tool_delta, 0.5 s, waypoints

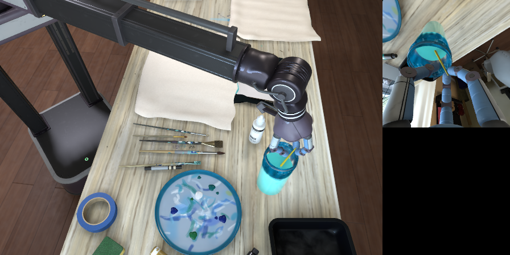R 256 646 356, 29 95 -10, 93 -26 26, 14, tips 0 -25 146, 7 8 147, -8 6 147. Camera 862, -2 83 55, 100 2 0

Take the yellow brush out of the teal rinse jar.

R509485493518487469486t500500500i499495498m501498500
